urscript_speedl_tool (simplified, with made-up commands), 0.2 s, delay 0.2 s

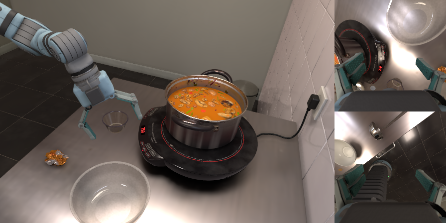R -640 329 -22, 0 100 0, -81 0 -58, 120. L -107 434 495, 41 91 -9, -87 36 -33, 120. Camera 1455, 4 60 80, 100 -6 0

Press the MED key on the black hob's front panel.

halt
